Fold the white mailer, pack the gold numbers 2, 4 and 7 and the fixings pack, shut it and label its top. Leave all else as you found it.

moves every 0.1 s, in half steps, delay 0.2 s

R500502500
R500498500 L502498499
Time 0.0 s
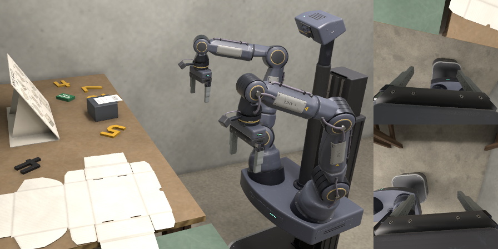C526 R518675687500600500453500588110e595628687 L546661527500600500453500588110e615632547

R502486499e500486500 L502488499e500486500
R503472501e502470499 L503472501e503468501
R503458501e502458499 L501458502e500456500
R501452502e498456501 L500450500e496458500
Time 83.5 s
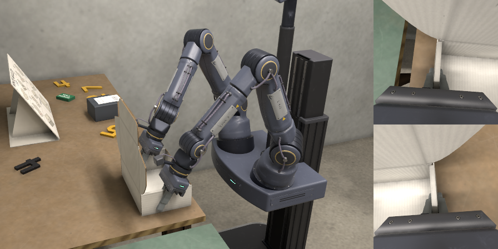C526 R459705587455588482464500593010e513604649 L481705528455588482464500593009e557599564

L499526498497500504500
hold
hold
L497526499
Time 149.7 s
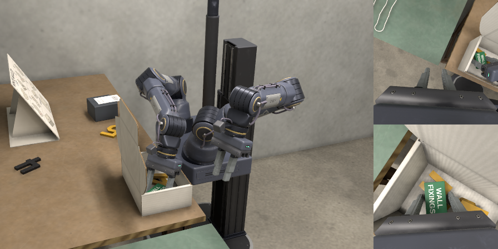C526 R479706546478591466415499553064e468642640 L527667514475594478434500575030e587630588

R499416503e509480509
R499402503e516482505
R499394503
R502414504
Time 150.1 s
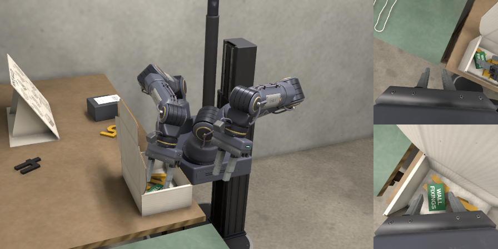C526 R479693546478591466415500553064e470638642 L527667514475594477434500575030e587630588

R501458502
hold
hold
R499502503
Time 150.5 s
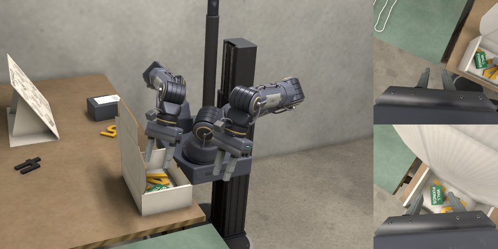C526 R479676546478591466415500553064e475636642 L527667514475594477434500575030e587630588

hold
R499500503
R497500504
hold
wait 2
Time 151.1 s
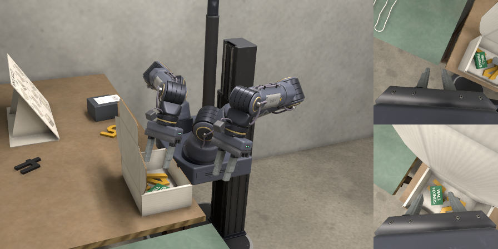C526 R479677546478591466415499553064e475636642 L527667514475594478434500575030e587630588

B499502500
B494507500
R501500502 B487514500
B480522500
B475529500
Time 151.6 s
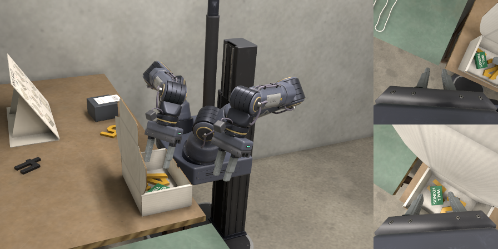C526 R479677546478591466415500553064e476636641 L528667513475594477434500575030e588630588

B469537500
B464543501
B460547501
B457550500
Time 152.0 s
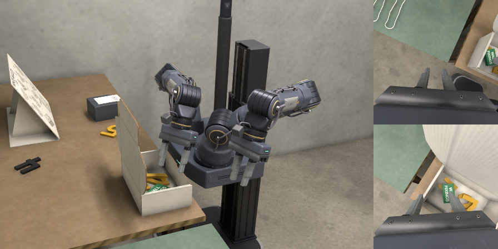C526 R493676539478591466415500553064e490636634 L541667506475594477434500575030e602630581

B455552500
B453554500
B453554501
B455552501
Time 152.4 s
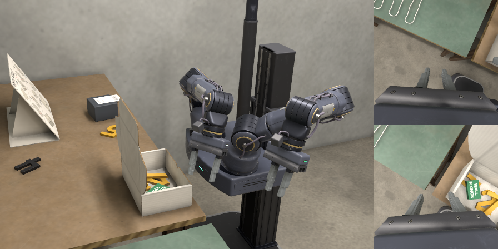C526 R514676528478591466415500553064e514636622 L562667495475594477434500575030e626630568

B457551500
B460547500
R496500502 B462544500
B466539501
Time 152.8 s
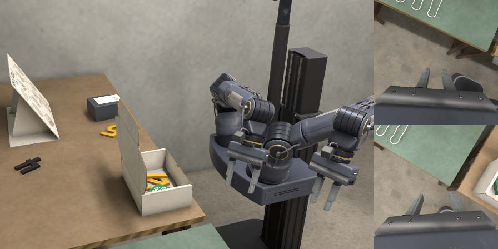C526 R544677512478591466415499553064e539636608 L592667480475594477434500575030e652630555

B473532500
B479524500
B486517500
B492509500
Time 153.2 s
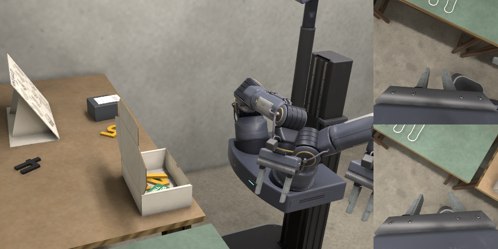C526 R561676503478591466415499553064e559636598 L610667471475594477434500575030e671630545

hold
hold
hold
hold
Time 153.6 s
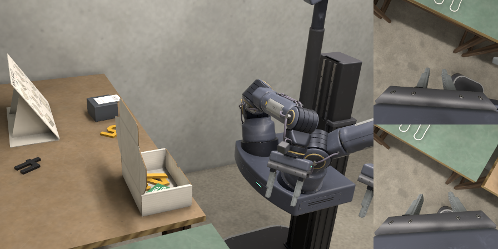C526 R568676499478591466415499553064e564636595 L617667467475594477434500575030e677630542

hold
hold
R471494526497490504467 L466494513493514499500
R441486551497480506500 L433488524487528498500
R417480570495474507500 L409482534482536496500
